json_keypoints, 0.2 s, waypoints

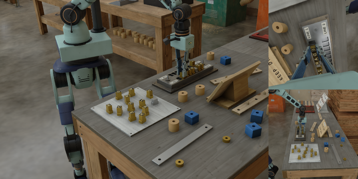R 395 422 57, 0 0 -100, -93 -36 0, 22. Base. Camera 1637 -174 704, -85 24 -47, 31 95 -7
{"arm": {"points": [394.5, 422.1, 177.2, 414.8, 429.5, 57.3, 375.2, 414.1, 57.2]}, "base": [0.0, 0.0, 0.000]}

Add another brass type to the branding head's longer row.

{"arm": {"points": [394.3, 422.1, 177.8, 420.2, 431.7, 57.9, 369.8, 412.1, 57.6]}, "base": [0.0, 0.1, 0.000]}
